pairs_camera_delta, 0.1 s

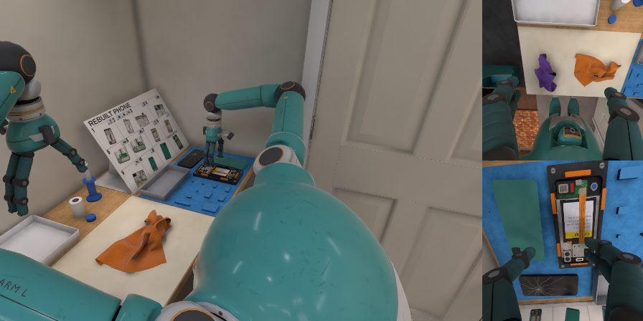R -106 -8 1215, -2 86 50, -37 46 -81, 76, tips 0 -51 146, 12 42 147, -12 42 147. L -378 48 597, -2 86 51, 34 -47 81, 126, tips 0 75 145, 12 -74 147, -12 -74 147. Base. Camera 664, 2 -86 -50

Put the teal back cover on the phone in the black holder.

R: position x=+12 y=-4 z=+12 rotation rx=+0.0 ry=+0.4 rz=+0.2 grip=-12 thumb thumb_x=+0 thumb_y=+9 thumb_z=+0 index index_x=+0 index_y=-4 index_z=+0 middle middle_x=+0 middle_y=-4 middle_z=+0 | L: position x=+0 y=+0 z=+0 | base forward=+0 left=+0 turn_left=+0.0
